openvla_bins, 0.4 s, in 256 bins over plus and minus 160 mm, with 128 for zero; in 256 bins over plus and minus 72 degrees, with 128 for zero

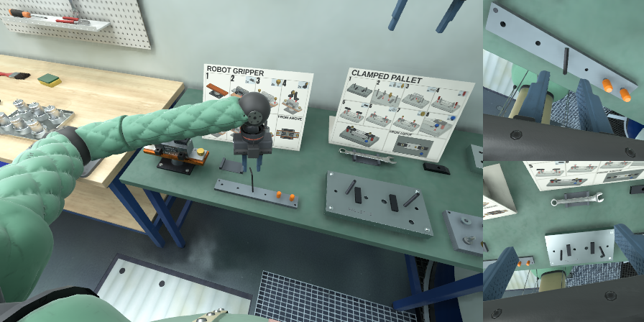R 462 -356 596, 0 65 76, 99 11 -10, 110. L 33 20 727, 1 74 68, 100 -3 2, 32. Base. Head 8 49. Camera 1556, 0 -64 -77

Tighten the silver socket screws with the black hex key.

128 128 128 128 128 128 255 128 129 130 127 127 127 74 128 128 128 128 128
